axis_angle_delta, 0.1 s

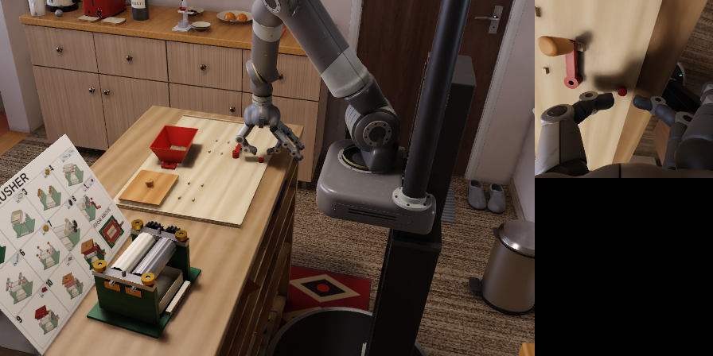R 392 -207 40, -3 0 -100, -98 -20 3, 28, tips 0 -27 158, 30 124 157, 0 25 160, -30 120 161. Base. Camera 37 1229 877, 19 -82 -53, -97 -25 4

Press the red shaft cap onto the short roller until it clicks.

position: 0.0 0.1 -1.8; rotation: -0.47 -0.49 0.74 0.5; gripper: 2.8; thumb: 0.0 0.0 -0.1; index: 0.0 0.0 0.0; middle: 0.0 0.0 0.0; ring: 0.0 0.4 -0.4
base: 0.0 0.0 0.0
